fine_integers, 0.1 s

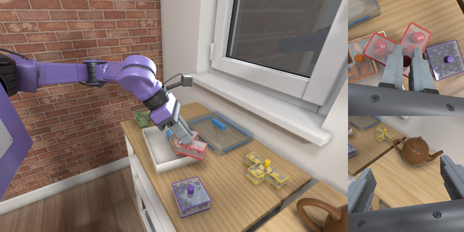R 443 -438 318, 70 62 -37, 72 -60 35, 94. L 520 67 130, 52 -25 -82, -44 -90 0, 15. Base. Camera 365 -286 425, 27 82 -51, 95 -32 -1
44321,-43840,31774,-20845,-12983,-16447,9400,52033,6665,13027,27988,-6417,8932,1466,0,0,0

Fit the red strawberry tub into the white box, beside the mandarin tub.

44305,-43831,31786,-20858,-12986,-16444,9400,50117,9846,12916,26796,-8921,8552,0,-12,0,-3
